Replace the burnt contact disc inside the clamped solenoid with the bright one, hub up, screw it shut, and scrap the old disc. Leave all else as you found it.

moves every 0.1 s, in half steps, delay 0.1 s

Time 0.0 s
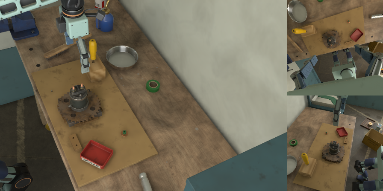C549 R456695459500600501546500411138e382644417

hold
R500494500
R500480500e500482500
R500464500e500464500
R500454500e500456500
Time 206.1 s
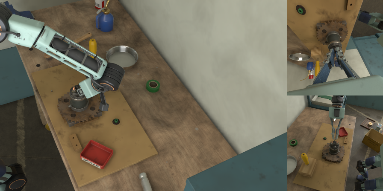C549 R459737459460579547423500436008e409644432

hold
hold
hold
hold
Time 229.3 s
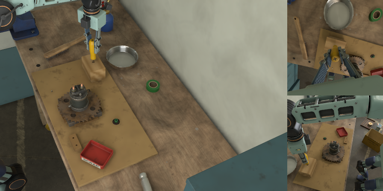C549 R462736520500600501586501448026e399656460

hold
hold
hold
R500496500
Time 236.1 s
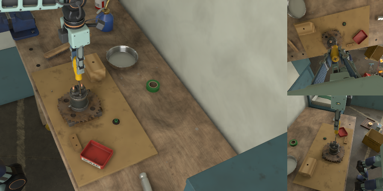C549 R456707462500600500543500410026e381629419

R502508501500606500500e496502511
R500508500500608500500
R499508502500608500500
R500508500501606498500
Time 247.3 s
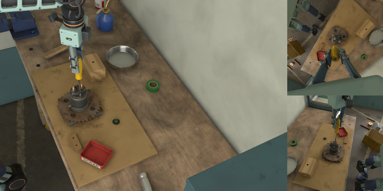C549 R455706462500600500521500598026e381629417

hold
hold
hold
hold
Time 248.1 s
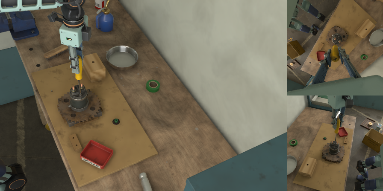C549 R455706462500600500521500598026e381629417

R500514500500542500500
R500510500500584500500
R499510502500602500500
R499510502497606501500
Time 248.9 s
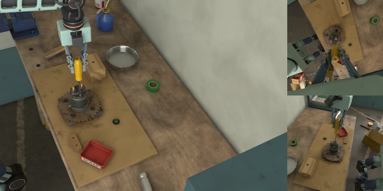C549 R456708462501600500597499525026e381629418

R501508503499606502500
R499508502500606500500
R499508502500606500500
R500508500502606501500
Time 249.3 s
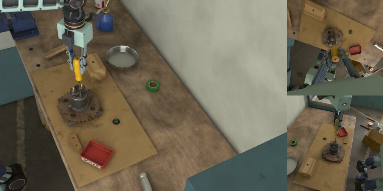C549 R456708462500600499586499449026e381629419

R500508500502608501500
R499508502500606500500
R499508504500608500500
R499508502500606500500
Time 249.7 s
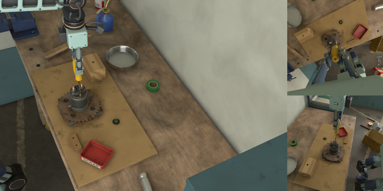C549 R456708462500600500524500403026e381629420

R499508502501606498500
R500508500501606498500e493502508
R502508501501606498500
R501508503500606500500
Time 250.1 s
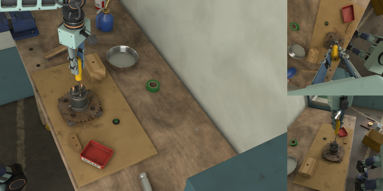C549 R456708462500600500448500414026e380629421

R502508501501606498500
R500508500501608498500
R500508500501608498500
R499506502501598498500
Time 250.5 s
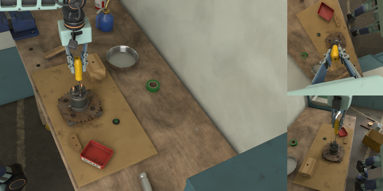C549 R456708462500600500403500477026e379630422

R501498503500546500500
R502490501500486500500
R502488501500436500500
R498494499502404501500
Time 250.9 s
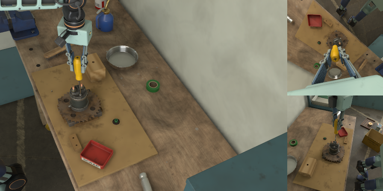C549 R456708462500600500401500511026e379630422

R500498500502392501500
R502500501502390501500
R500500500500388500500
R499500502500388500500
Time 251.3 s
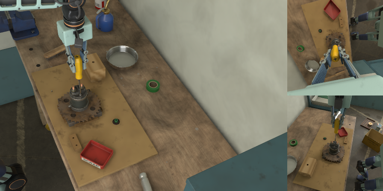C549 R456707462500600501421500439026e379629421

R499500502499388502500
R500500500499388502500
R500500500500390500500
R498500499502390501500
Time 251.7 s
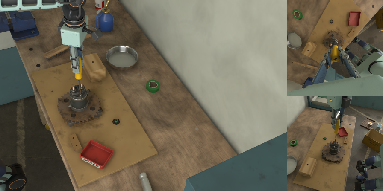C549 R456707462500600500493500400026e380629420

R498500499499388502500
R500500500499388502500
R500500500500390500500
R500500500502388501500
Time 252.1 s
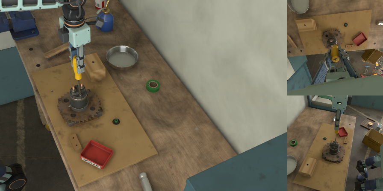C549 R456707462500600500568500427026e381629419

R498500499502390501500
R500500500500390500500
R500498500500388500500
R500498500500388500500e499500504
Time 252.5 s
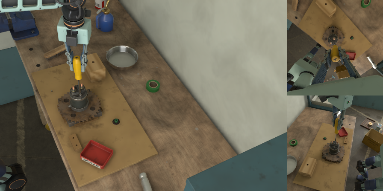C549 R456707462500600500600500502026e381629418

R500500500500390500500
R498500499499388502500
R499500497499390502500
R501500498502398501500
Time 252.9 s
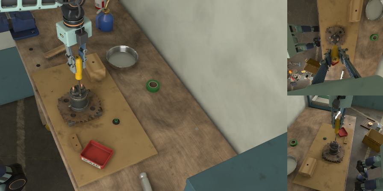C549 R455707462500600499565500576026e381629418

R500500500502434501500
hold
R500500500500496500500
hold
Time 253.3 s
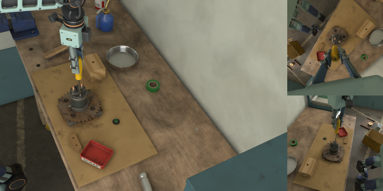C549 R456707462500600500521500598026e381629417

hold
hold
hold
hold
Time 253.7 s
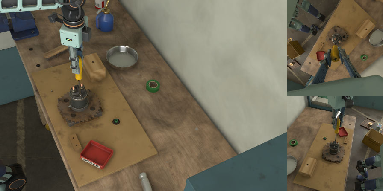C549 R456707462500600500521500598026e381629417

hold
hold
hold
hold
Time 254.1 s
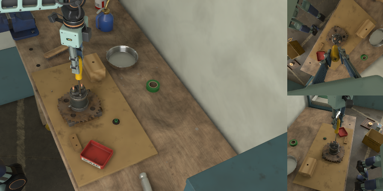C549 R456707462500600500521500598026e381629417

hold
hold
hold
hold
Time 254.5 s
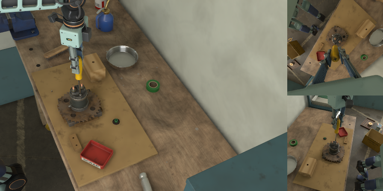C549 R456707462500600500521500598026e381629417

hold
R502500501
R502502501
R502510501
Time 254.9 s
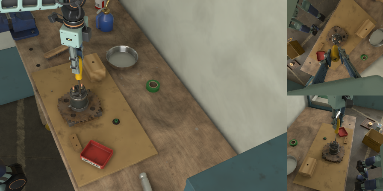C549 R456707462500600500521500598026e381629417

R500516500500506500500
R500510500500544500500
R499508502498584499500
R499508502498602499500
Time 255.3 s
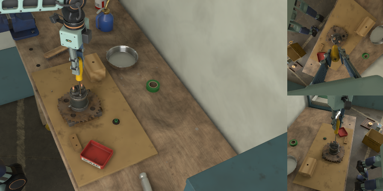C549 R456708462500600500534500594026e381629417

R500508500500606500500
R500508500500606500500
R500508500500606500500
R499508502500606500500
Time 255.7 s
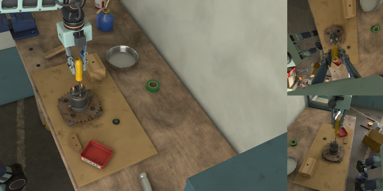C549 R456708462500600500590500543026e381629418

R500508500500606500500
R499508502500608500500
R499508502500608500500
R499508502500606500500
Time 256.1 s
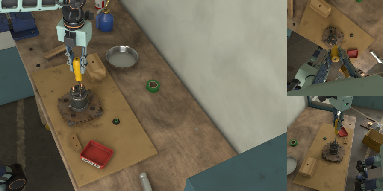C549 R456708462500600500594499467026e381629419

R500508500502606501500
R500508500502606501500
R501508503500606500500
R501508503500606500500
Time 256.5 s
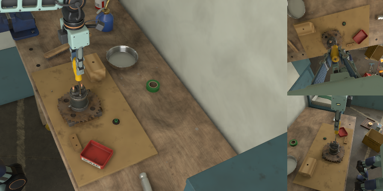C549 R456708462500600500543500409026e380629419

R499508502500606500500
R500508500501606498500e493500508
R500508500501606498500
R501508503501606498500
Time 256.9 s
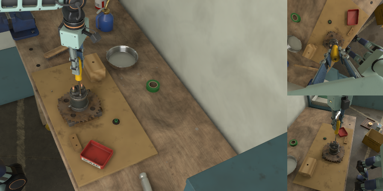C549 R456708462500600500465500406026e380629421

R502508501500606500500
R502508501500606500500
R500508500501606498500
R500508500501608498500
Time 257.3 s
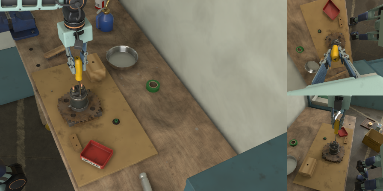C549 R456708462500600500409500458026e379630422

R500506500501598498500
R501498503500548500500
R501490503500486500500
R502488501500436500500
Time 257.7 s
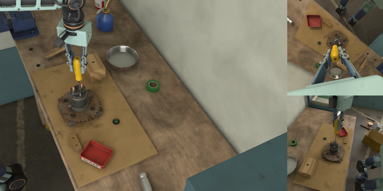C549 R456708462500600500402500518026e378630422

R501494498502404501500
R500500500502392501500
R500500500500390500500
R498500499500390500500
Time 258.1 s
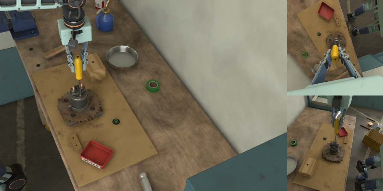C549 R456707462500600501410500457026e379629421

R498500499499388502500
R500500500499388502500
R500500500499388502500
R500500500500388500500
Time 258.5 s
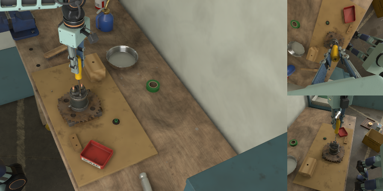C549 R456707462500600500471500404026e380629420

R500500500502388501500
R500500500502390501500
R500500500500390500500
R500500500500388500500
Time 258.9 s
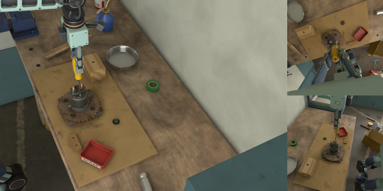C549 R456707462500600500552501414026e380629419

R500500500499388502500
R501500498499388502500
R501500498500388500500
R500498500502390501500e496498500
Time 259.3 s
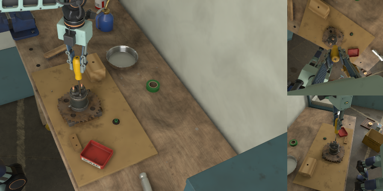C549 R456707462500600500598500482026e381629418

R500498500502388501500
R499500502500388500500
R501500498500390500500
R500500500500390500500
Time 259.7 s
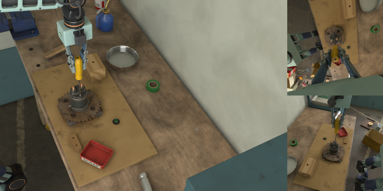C549 R456707462500600500580500561026e381629418

R500500500500396500500
R500500500500434500500
hold
hold
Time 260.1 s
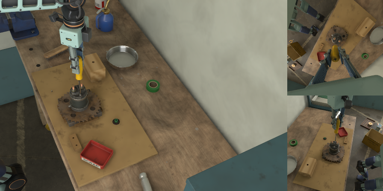C549 R456707462501600500523500597026e381629417

R499500502500500500500
hold
hold
hold
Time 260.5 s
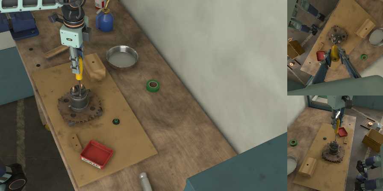C549 R456707462501600500521500598026e381629417

hold
hold
hold
hold
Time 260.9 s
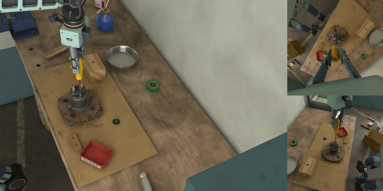C549 R456707462501600500521500598026e381629417

hold
hold
hold
hold
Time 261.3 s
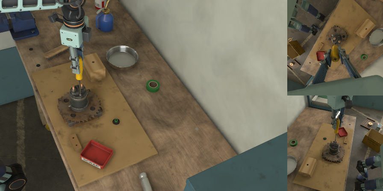C549 R456707462501600500521500598026e381629417

hold
hold
R499500497
hold
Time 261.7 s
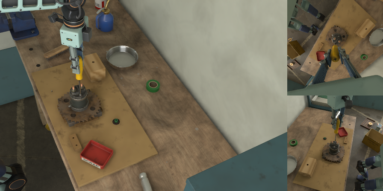C549 R456707462501600500521500598026e381629417

R498508499
R500514500500506500500
R500512500500542500500
R500508500499584502500
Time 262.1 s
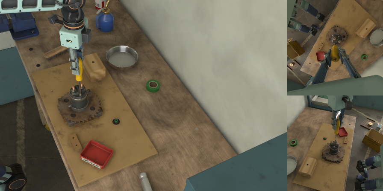C549 R456708462501600500523500597026e381629417

R500508500499602502500
R500508500497606501500
R500508500498606499500
R498508499500608500500
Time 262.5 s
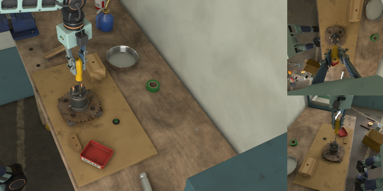C549 R456708462501600500579500561026e381629418

R500508500499606502500
R499508502499606502500
R499508502499608502500
R497508501500608500500
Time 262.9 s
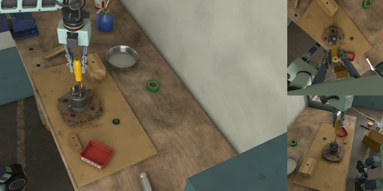C549 R456708462500600500599500486026e380629418

R499508502499608502500
R499508502499606502500
R499508502499606502500
R499508502500606500500
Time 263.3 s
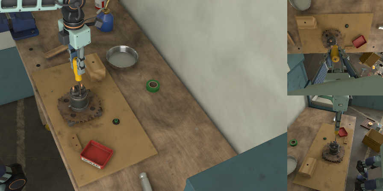C549 R456708462500600500559499420026e380629419

R499508502502606501500e496502511
R500508500502608501500
R499508502500606500500
R499508502500606500500
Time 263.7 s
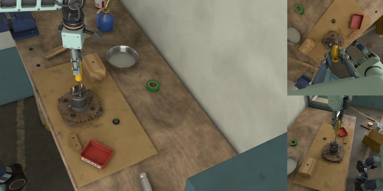C549 R456708462500600500485500401026e379629420

R501508503502606501500
R501508503502606501500
R501508503500606500500
R501508503500606500500
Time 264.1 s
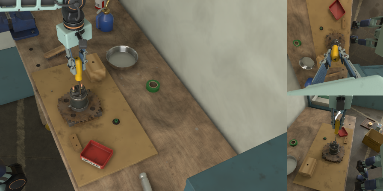C549 R456709462500600500419500442026e379629421

R502508501501606498500
R500506500501596498500
R499498502500546500500
R501490503500488500500
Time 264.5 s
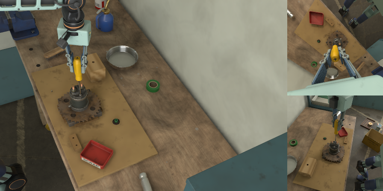C549 R456709462500600500401500514026e378629422

R502488501502436501500
R501494498502404501500
R498498499502392501500
R499500502499390502500
